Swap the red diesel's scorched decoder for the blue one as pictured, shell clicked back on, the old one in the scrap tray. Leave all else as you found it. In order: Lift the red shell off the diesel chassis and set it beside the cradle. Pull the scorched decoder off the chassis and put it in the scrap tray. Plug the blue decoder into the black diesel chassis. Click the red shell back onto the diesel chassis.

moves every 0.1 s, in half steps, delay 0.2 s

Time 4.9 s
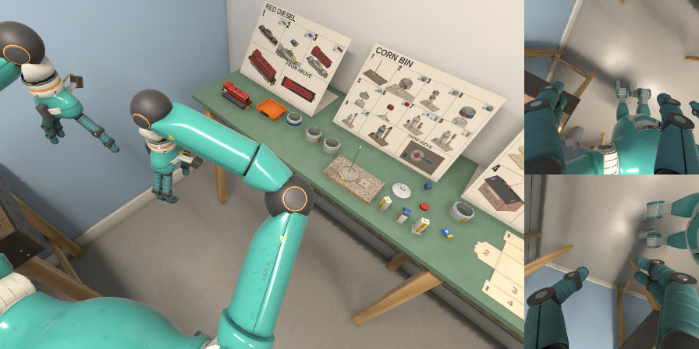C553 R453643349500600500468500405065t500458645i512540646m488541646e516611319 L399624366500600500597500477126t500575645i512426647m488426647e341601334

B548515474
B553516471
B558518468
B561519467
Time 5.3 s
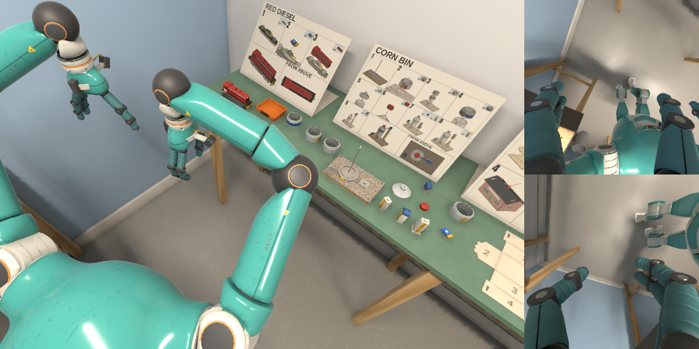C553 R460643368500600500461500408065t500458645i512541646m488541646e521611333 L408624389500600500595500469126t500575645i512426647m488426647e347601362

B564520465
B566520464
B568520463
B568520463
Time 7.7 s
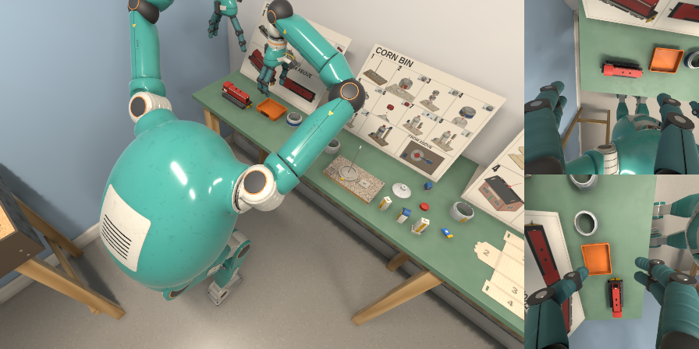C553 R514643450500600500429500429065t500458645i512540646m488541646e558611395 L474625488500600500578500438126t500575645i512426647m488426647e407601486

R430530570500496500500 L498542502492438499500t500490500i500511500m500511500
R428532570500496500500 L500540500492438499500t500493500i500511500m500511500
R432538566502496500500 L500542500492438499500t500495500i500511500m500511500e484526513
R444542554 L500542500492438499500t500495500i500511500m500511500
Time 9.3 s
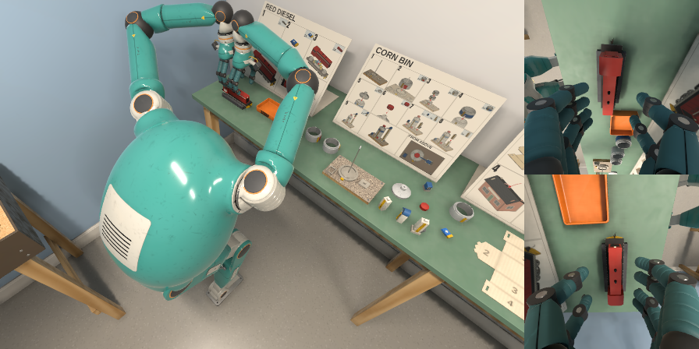C553 R488661476500600500432500427065t500458645i512540646m488541646e532619418 L478662484513599488568500573067t500544645i512460646m488460646e396618494

hold
R500504500t500504500i500496500m500496500 L498502500t500496500i500504500m500504500
R499526496t500505500i500495500m500495500 L500512498t500488500i500512500m500512500
R498546490500502500500t500505500i500495500m500495500 L499522494t500488500i500512500m500512500
R498552490500504500500t500505500i500495500m500495500 L501526492498502500500t500492500i500507500m500507500
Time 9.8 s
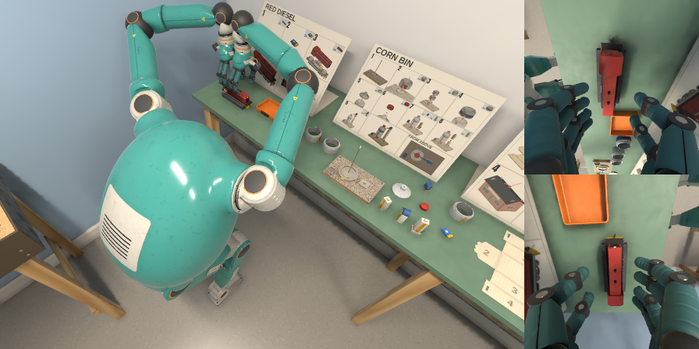C553 R488664475500600500432500427060t500461645i512538646m488538646e533620418 L478663484513599489568500573058t500538645i512463646m488463646e396619494

R499546494t500505500i500495500m500495500 L501522494t500492498i500506499m500506499
R499536496t500501500i500499500m500499500 L499512496t500497500i500503500m500503500
R500522498t500508499i500494499m500494499 Lt500492498i500507499m500507499
R500512500t500502500i500498500m500498500 Lt500482495i500514497m500514497
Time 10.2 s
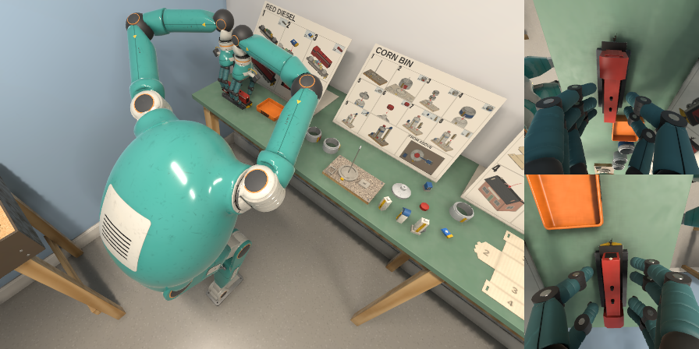C553 R488673474501600500431501428050t500466645i512533646m488533646e536624418 L478668483512598488569500573039t500528645i512472646m488472646e396620495

Rt500509498i500493499m500493499 Lt500497500i500503500m500503500
Rt500499501i500500501m500500501 Lt500506502i500496501m500496501
Li500493502m500493502
Rt500496501
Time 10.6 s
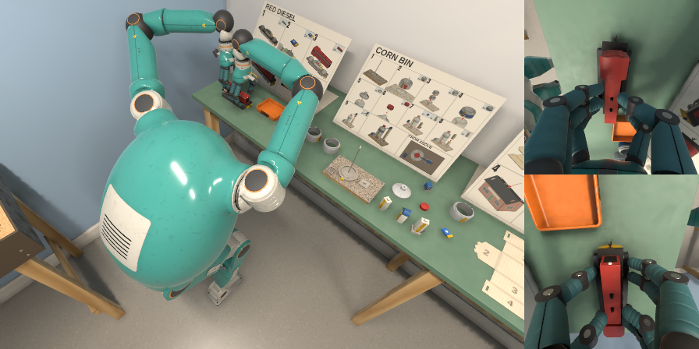C553 R487675474501600500431501428040t500472644i512529646m488529646e537625418 L478668483513598488569500573021t500518643i512480645m488480645e396620495

Rt500504500i500496500m500496500 L500502500t500501500i500499500m500499500
R500498502i500494500m500494500 L500506500t500496499i500503499m500503499
R503498506t500505500 L502510500t500498500i500502500m500502500
Rt500505500i500494500m500494500 L502512500t500498500
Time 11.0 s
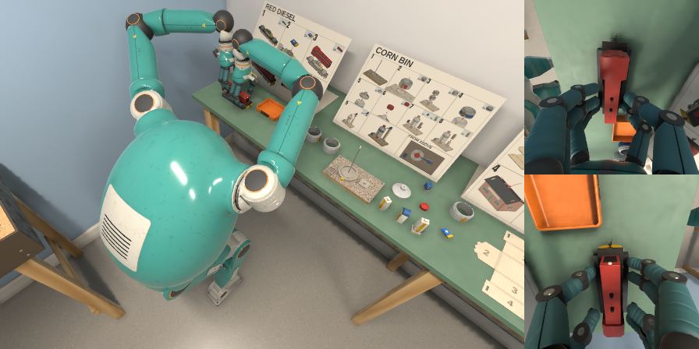C553 R487675474500600500431501428041t500471646i512529647m488529647e537625418 L478668483513598488569500573034t500526645i512475646m488475646e396620495

Rt500502499i500498499m500498499 L502514498t500501501
Rt500505499i500496499m500496499 L502512498t500498500i500502500m500502500
Rt500504499 L502510500t500501500i500500501m500500501
Rt500504499i500496499m500496499 L500506500
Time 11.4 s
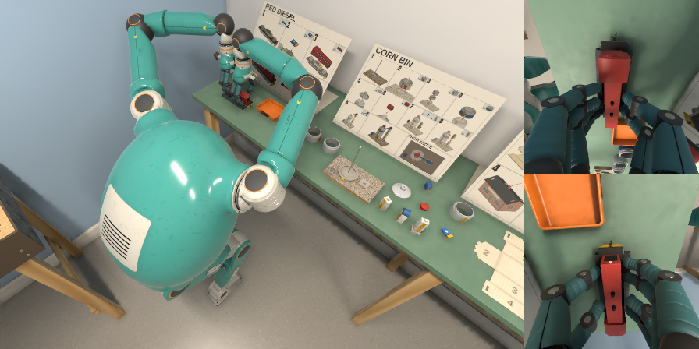C553 R488675474500600500431500428031t500476645i512524647m488524647e536625418 L478671482513598488569500573031t500524645i512476646m488476646e396621495

R500504500t500504499i500496499m500496499 Li500499500m500499500
R500508500i500496499m500496499
R500512502
R500512502
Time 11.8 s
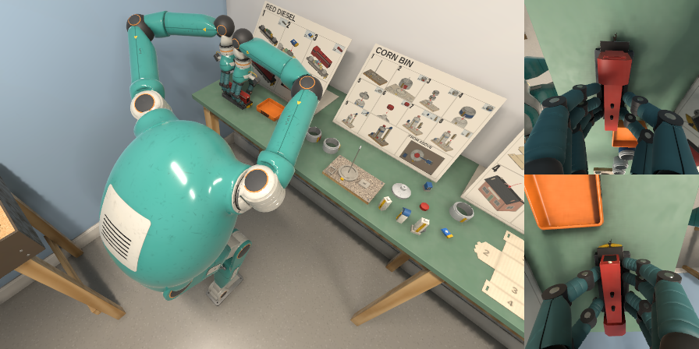C553 R488675474500600500431501428026t500479644i512522646m488522646e536625418 L478672482513598488569500573031t500525645i512477647m488477647e396621495

hold
R502512500498500500500
hold
Lt500497500i500504500m500504500
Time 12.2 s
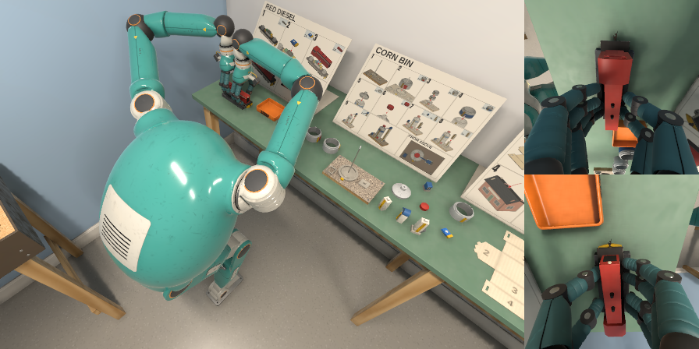C553 R488675474500600501431501428026t500479644i512522646m488522646e536625418 L478672482513598488569500573032t500525645i512476647m488476647e396621495

L502502502500498500500t500496500i500505500m500505500
L505502503500496500500
Lt500496500i500505500m500505500
Lt500496500i500505500m500505500
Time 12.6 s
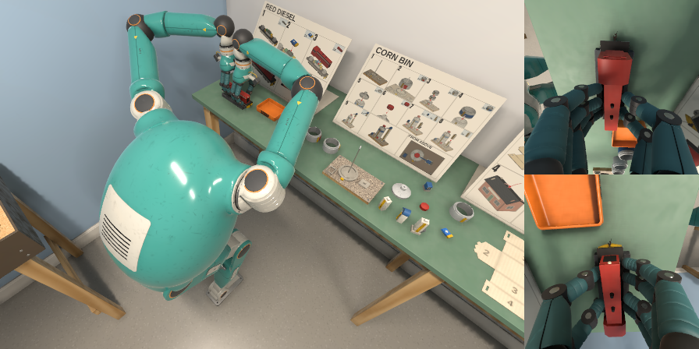C553 R488675474500600500431500428026t500479644i512522646m488522646e537626418 L479672482513598488568500573025t500522645i512480647m488480647e396621495

Li500502500m500502500
Lt500496501i500499500m500499500
Lt500491497i500508497m500508497
Lt500481491i500518493m500518493
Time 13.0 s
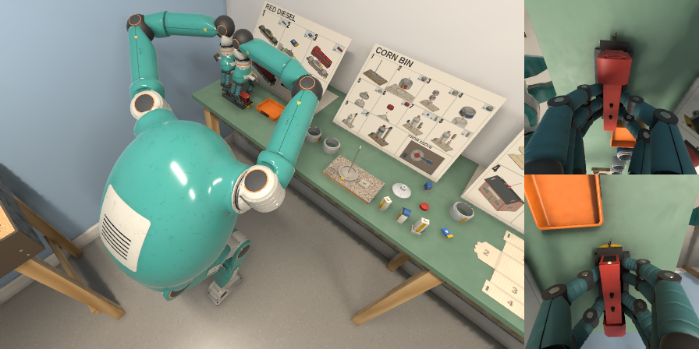C553 R488675474500600500431500428026t500479644i512522646m488522646e537626418 L479672482513598488567500574020t500519645i512482647m488482647e396621495

L500500500t500474485i500525489m500525489
L500496500
L500492502t500474486
L500488502i500523490m500523490
L500486500e499488494
